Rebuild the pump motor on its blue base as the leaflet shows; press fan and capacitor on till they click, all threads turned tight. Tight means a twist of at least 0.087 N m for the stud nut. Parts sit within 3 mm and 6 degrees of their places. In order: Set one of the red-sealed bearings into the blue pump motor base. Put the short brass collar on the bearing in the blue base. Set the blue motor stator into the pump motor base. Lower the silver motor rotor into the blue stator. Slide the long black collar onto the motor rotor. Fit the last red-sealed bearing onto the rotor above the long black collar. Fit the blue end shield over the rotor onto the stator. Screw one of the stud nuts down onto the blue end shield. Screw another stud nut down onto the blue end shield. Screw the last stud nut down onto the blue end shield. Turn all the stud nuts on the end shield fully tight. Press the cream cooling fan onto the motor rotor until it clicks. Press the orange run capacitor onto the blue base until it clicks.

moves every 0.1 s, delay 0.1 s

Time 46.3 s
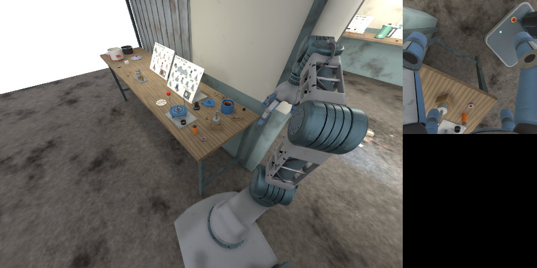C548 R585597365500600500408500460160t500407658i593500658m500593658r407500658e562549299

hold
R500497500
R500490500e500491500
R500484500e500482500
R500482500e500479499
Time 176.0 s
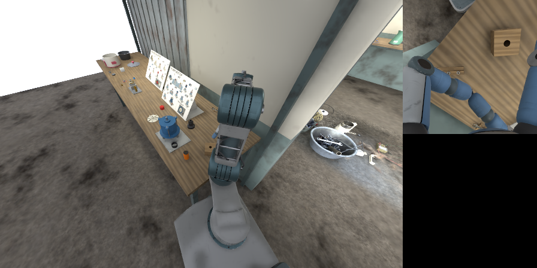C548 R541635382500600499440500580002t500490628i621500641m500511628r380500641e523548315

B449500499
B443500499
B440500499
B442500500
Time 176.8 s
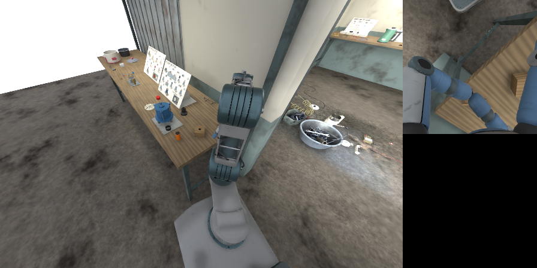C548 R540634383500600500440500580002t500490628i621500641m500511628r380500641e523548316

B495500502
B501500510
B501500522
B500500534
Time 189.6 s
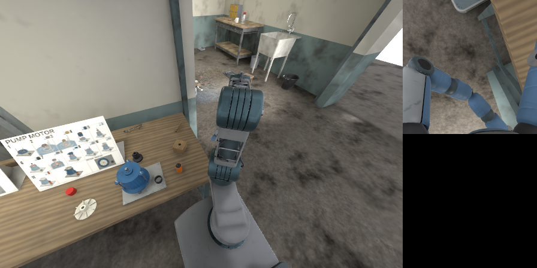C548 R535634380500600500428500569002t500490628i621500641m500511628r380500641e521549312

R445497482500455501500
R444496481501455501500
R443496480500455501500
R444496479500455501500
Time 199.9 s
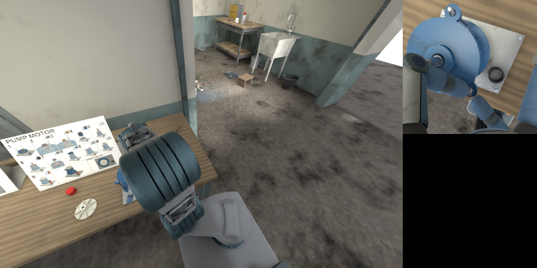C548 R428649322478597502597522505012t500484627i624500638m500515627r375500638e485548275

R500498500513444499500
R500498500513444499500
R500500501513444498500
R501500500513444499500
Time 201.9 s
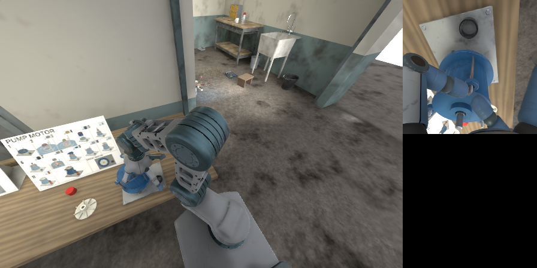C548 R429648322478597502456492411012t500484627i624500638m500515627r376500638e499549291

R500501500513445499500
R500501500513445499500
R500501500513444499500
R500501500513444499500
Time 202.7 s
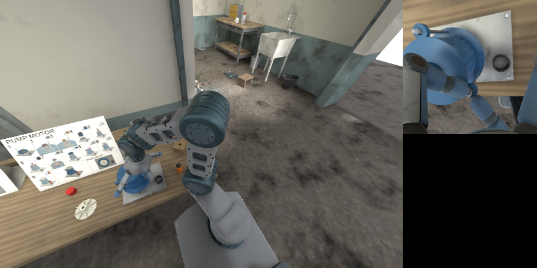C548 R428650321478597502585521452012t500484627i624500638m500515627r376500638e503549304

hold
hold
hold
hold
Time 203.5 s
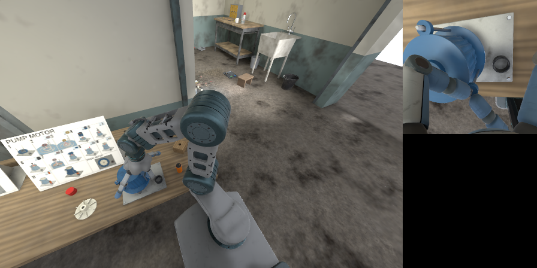C548 R428649322477597502586521454004t500488627i624500638m500511627r376500638e503549305

Rm500495500
Rt500502499i499500501m500499499r501500501
Rt500504498i496500504m500499497r503500502
Ri495500504m500499497r503500503
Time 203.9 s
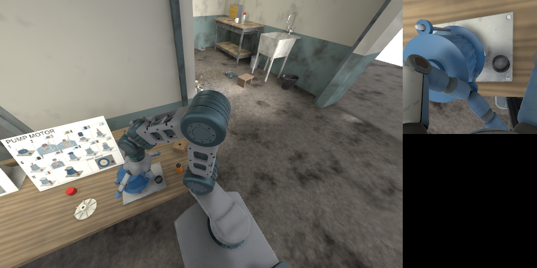C548 R428649322477597502586521454003t500487628i624500638m500509628r376500638e503549305

Ri494500505r504500504
Rt500503498m500497498r506500505
Ri496500504m500497498r504500503
Rt500504497i495500504m500496497
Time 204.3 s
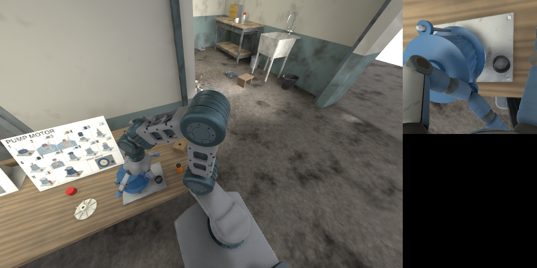C548 R428649322478597502586521454002t500488627i618500643m500510627r381500643e503549305

Ri495500504r504500503
Ri504500497m500495496r495500495
Ri505500496r493500494
Ri504500496
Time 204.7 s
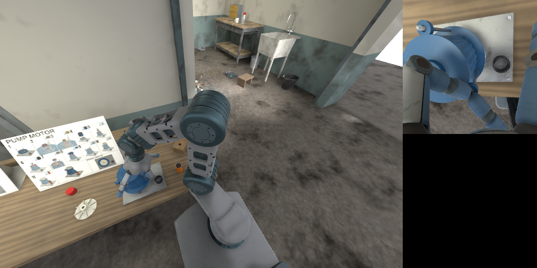C548 R428649322478597502586521454002t500488627i616500645m500510627r382500643e503549305

Ri504500497r494500494
Ri504500496
Ri506500494
Ri504500496
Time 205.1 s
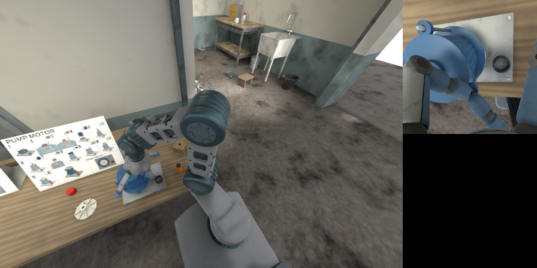C548 R428649322478597502586521454002t500488627i622500640m500510627r376500638e503549305

Ri504500496
Ri504500496
Ri501500498
Ri501500499
hold
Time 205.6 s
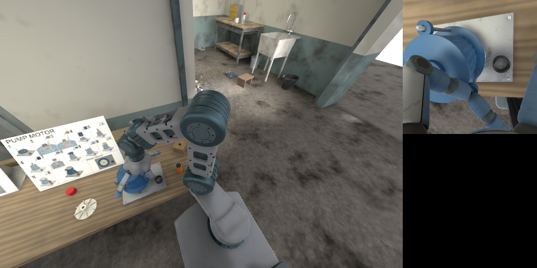C548 R428649322478597502586521454002t500488627i627500635m500510627r377500638e503549305

Ri499500500
Ri499500501
R501501500497512500500e501501504
R501502500492534501500e502500508
R501502500488550501500
R501502499487556501500
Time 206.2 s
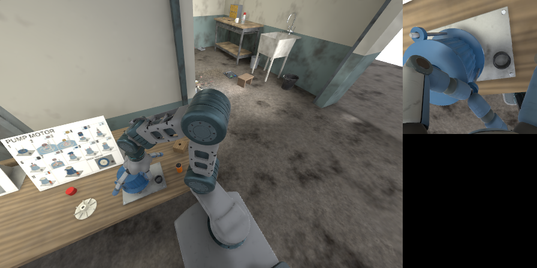C548 R428649322478597502574518436002t500488627i626500636m500510627r377500638e503548306

R500502499487557501500
R499502499487557501500
R499502499487557501500
R498501500487557501500t500504498
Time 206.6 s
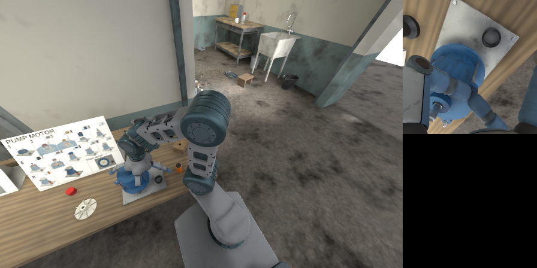C548 R429649322478597502503503400002t500489627i626500636m500510627r377500638e503549304

R498501500487556501500
R498502501487556501500
R498502501487557501500
R498502501487557501500
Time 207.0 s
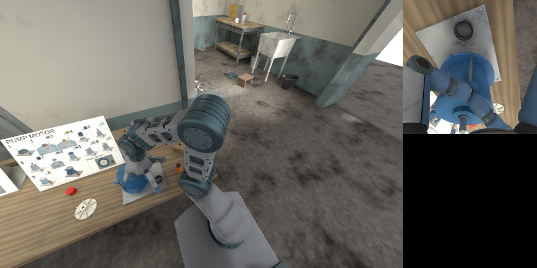C548 R429649321478597502430485430002t500489627i626500636m500510627r377500638e502549301

R498502501487557501500
R499502501487557501500
R501502502487557501500
R501501502487557501500
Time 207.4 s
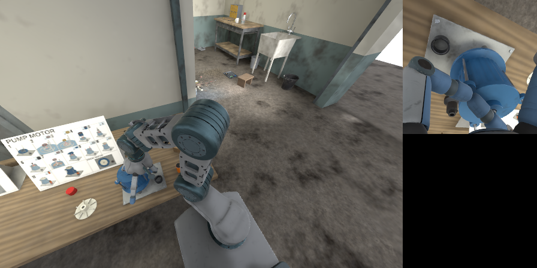C548 R429649321478597502403478506000t500491626i626500636m500508625r377500638e500549296

R501502501487557501500
R501502501487557501500e492501485
R500502500487557502500
R500501500487557502500m500497498
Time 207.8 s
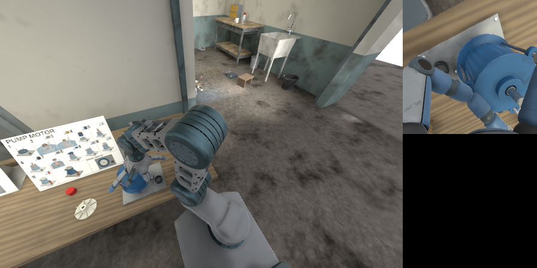C548 R428649321478598502440485579000t500491626i626500636m500508625r377500638e497549291

R500501500487556501500
R499501501487556501500
R499501501488557501500
R499501501488557501500
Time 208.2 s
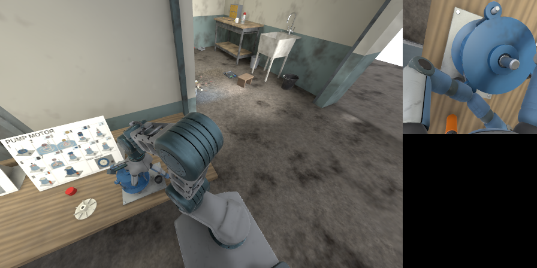C548 R429649321478598501517502599000t500491626i626500636m500508625r377500638e494549286

R499501501487557501500
R499502502487557502500
R499502502488557502500
R500502502487557501500
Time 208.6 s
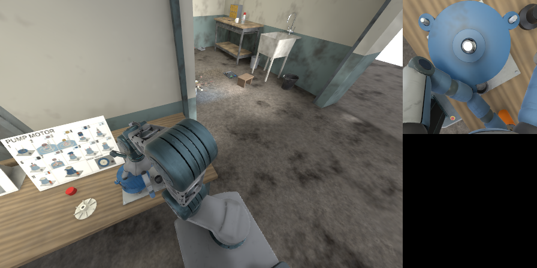C548 R429649321478597502583518553000t500491626i626500636m500508625r377500638e491549282

R500502502487557501500e485498489
R500502502487557501500e480498483
R500502501490545501500
R500502501495523500500e491500493
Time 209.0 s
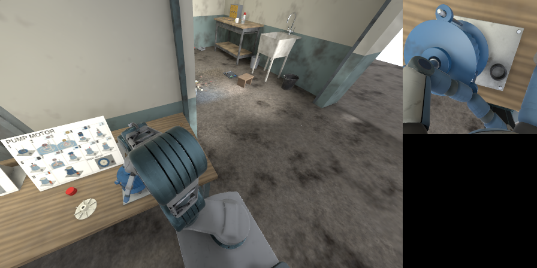C548 R428649321477597502594522473000t500491625i626500636m500508625r377500638e486548277

hold
hold
hold
Rt500501500m500499499r498500499
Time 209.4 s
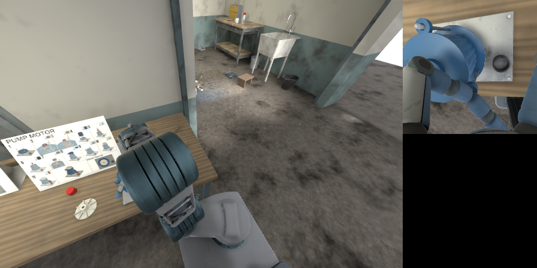C548 R429649321478598502586520454000t500491625i626500636m500508625r377500638e484548275

Rt500501500m500501500r500500499
Rt500498500m500502500r501500501
Rt500495500m500504500
Rm500504500
hold
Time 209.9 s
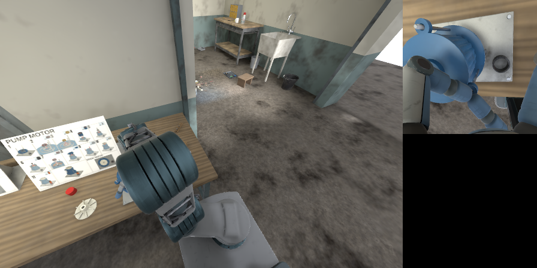C548 R429650321478598502586520454002t500489625i626500636m500510625r377500638e484548275

Rt500499501i499500501m500503501
Rt500499502m500503502
R500499500503488500500t500499502i498500502r499500500
R500498500508466500500t500499501e500500498
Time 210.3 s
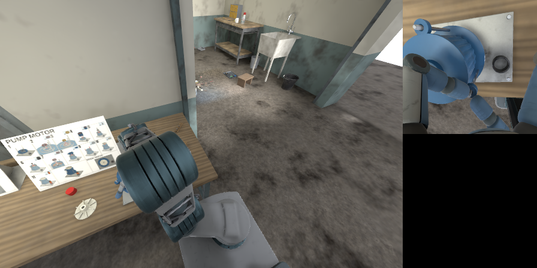C548 R429650322478598502587521455010t500486627i625500637m500514626r377500638e484548275

R500498500511450499500
R500498500512445499500
R500498501513444499500
R500498501513444499500
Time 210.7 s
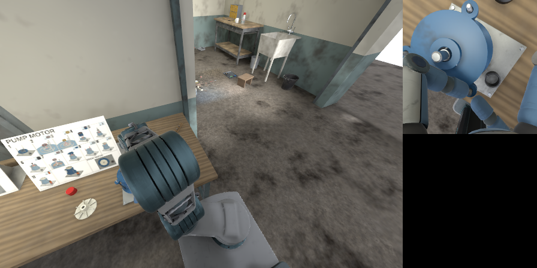C548 R429649322477597502594521526011t500485627i624500638m500515627r376500638e485548275

R500499499513444499500
R500500500513444499500
R500500500513444499500
R501500500513444498500
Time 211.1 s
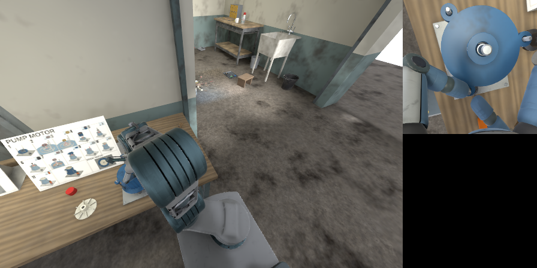C548 R428649322477597502545508589011t500485627i624500638m500515627r376500638e487549276

R500500500513444498500e504501504
R500500500512444499500
R500500500512445499500
R500500501513445499500
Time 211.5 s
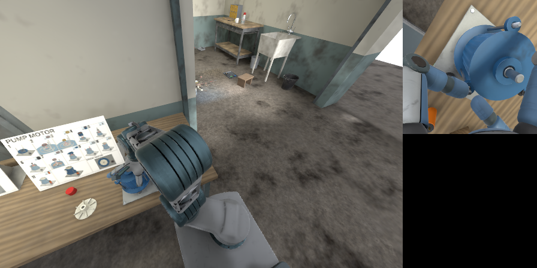C548 R429649322477597502465490593011t500485627i624500638m500515627r376500638e489549279

R500500500513444499500
R500500500513444498500
R501500500513444498500
R500500500513444499500
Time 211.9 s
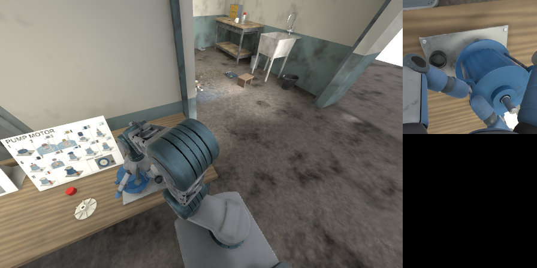C548 R429649322478597502409478536011t500485627i624500638m500515627r376500638e493549282

R500500500513444499500e506500508
R500500500513445499500
R500500500513445498500
R501500500513444498500
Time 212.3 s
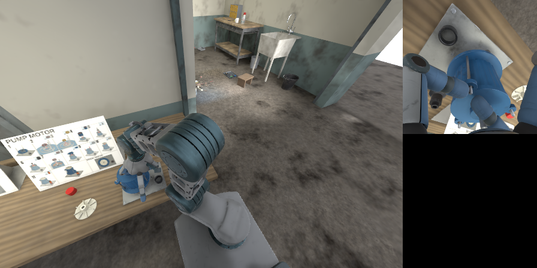C548 R428649322477597502413481455011t500485627i624500638m500515627r376500638e496549286

R500500500512444499500
R500500500512444499500
R500500500513444499500
R500500500513445499500
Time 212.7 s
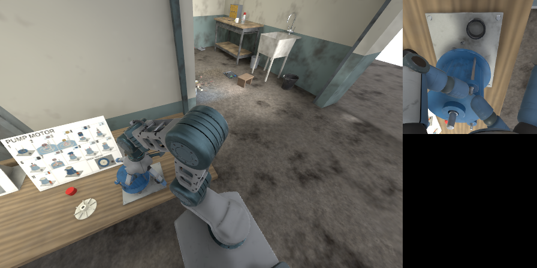C548 R428649321478597502475496403011t500485627i624500638m500515627r376500638e498549292

R500501500513445499500
R500501500513444499500
R500501500513444499500
R500502500513444499500e506499522
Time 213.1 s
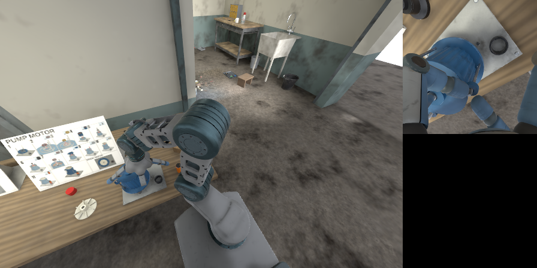C548 R429649321478597502553514416011t500485627i624500638m500515627r376500638e501549297

R500502500510457499500e506499524
R501501501505478499500
R500499499501494500500
hold
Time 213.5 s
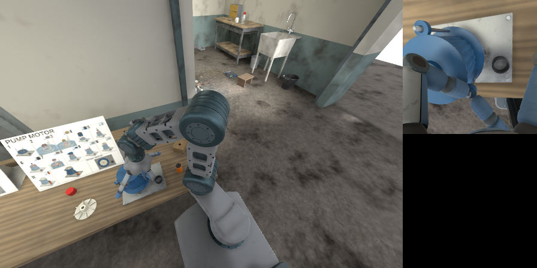C548 R428650322478598502587521454011t500485627i624500638m500515627r376500638e502549304

hold
Rt500505500m500496500
R500500500
Rt500505500m500496500
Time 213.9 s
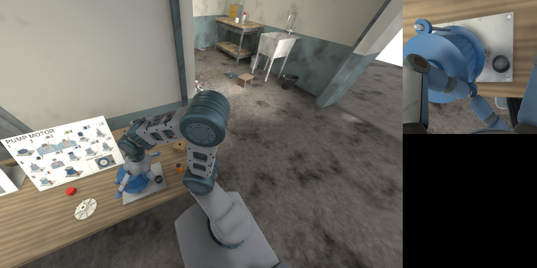C548 R429650321478597502586521454007t500487627i624500638m500514627r376500638e503549305

Rt500505500m500496500
Rt500499500m500496501
Rm500496501
Rt500502498i499500501m500498498
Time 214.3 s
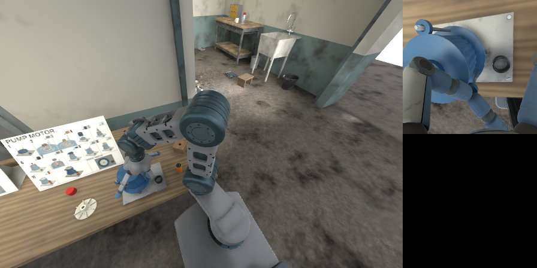C548 R429649322478597502586521454000t500490628i624500638m500509628r376500638e503549305

Rt500504498i496500503m500499497r502500502
Ri495500505r503500503
Ri495500505r504500503
Ri496500504m500498498
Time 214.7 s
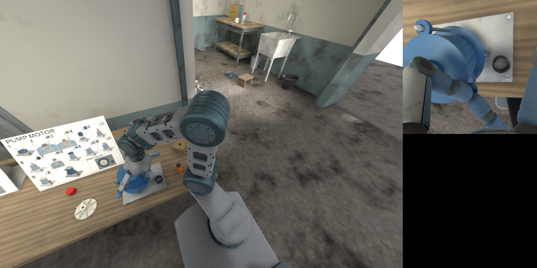C548 R429649322478597502586521454000t500491627i620500641m500509626r378500640e503549305

Ri498500501r502500502
Ri501500499r504500503
hold
Rt500502500i504500497r496500496
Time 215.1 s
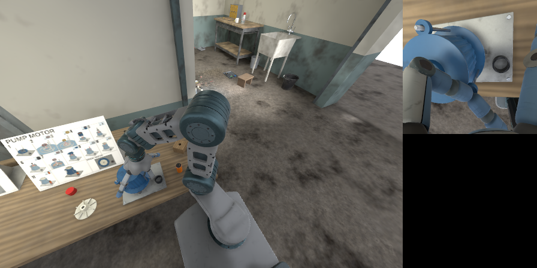C548 R429649322478597502586521454000t500492627i619500643m500509626r382500643e503549305

Ri504500497r493500494
Ri504500497r492500493
Ri504500496r495500495
hold
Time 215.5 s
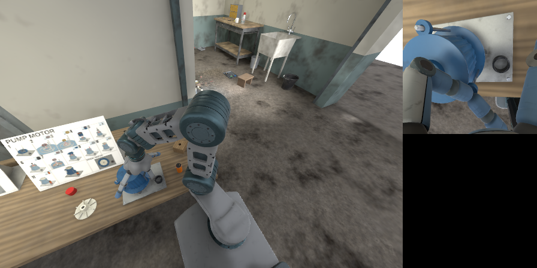C548 R428649322478597502586521454000t500492627i622500640m500509626r376500638e503549305

Ri504500496
hold
hold
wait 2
R501501500495523501500e502500506
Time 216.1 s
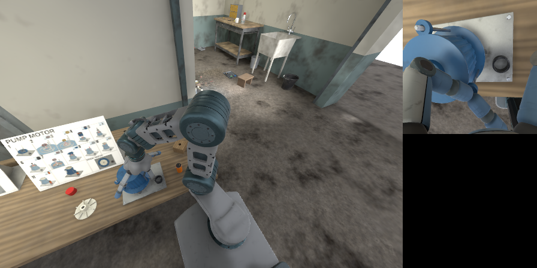C548 R428649322478597502586521454000t500492627i627500636m500509626r375500637e503549305

R501502500490545501500
R501502500487555501500
R500502500487557501500
R500501500487557502500
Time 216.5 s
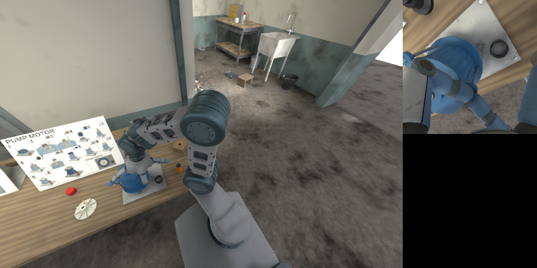C548 R429649322478598502543511410000t500492627i627500636m500509626r375500637e503549305

R499501500487557501500i503500497
R499501500487557501500
R498501501487557501500
R498501501487557501500
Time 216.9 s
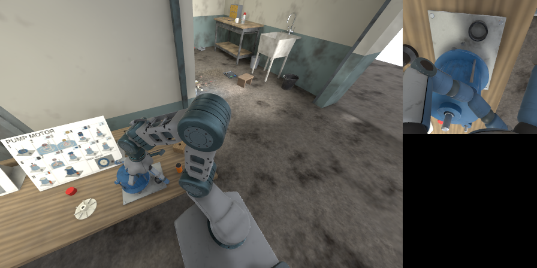C548 R429650321478597502463493407000t500493627i629500633m500510626r375500637e502549302

R498501502487557501500
R499501502488556501500
R499502502488557501500
R500502502487557501500
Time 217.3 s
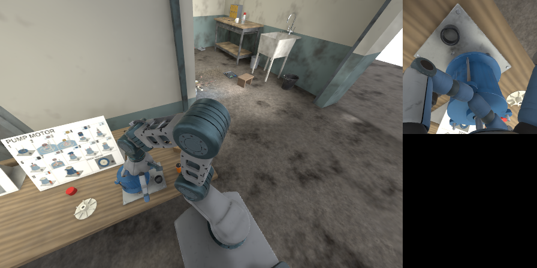C548 R429649321478597502409480465000t500492627i629500633m500510626r375500637e501549298

R500502502487557501500
R500502502487557501500
R500502501487557502500
R500502501487557502500
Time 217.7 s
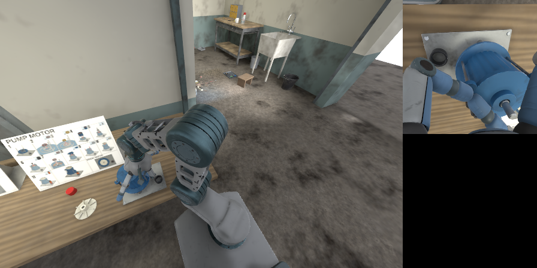C548 R429649322478598502414480547000t500492627i629500633m500510625r375500637e499549293

R499502501487556502500
R499502501487556501500
R499501501487557501500
R498501501487557502500
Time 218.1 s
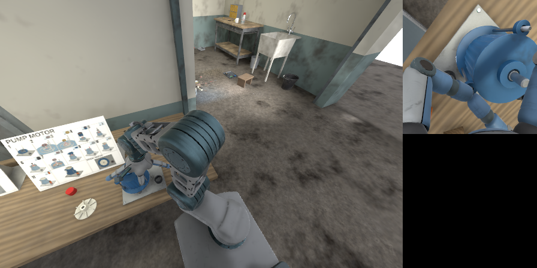C548 R429650321478598502476493597000t500492627i629500633m500509625r375500637e496549288

R498501502488557502500
R498501503488557501500
R498501503487557501500
R498501503487557502500
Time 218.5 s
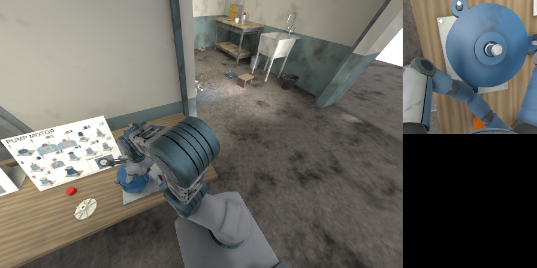C548 R429650321478598502554511583000t500492627i629500633m500509625r375500637e493549284

R499501504487557502500
R500501504487557501500
R500502504487557501500e488499492
R500502504487557501500e483499487
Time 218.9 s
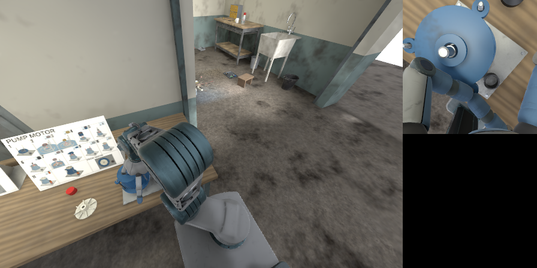C548 R429650321478597502596522515000t500492627i629500633m500509626r375500637e490549280

R501502503488554501500e481500485
R502502503492535500500
R502502502497514500500
hold
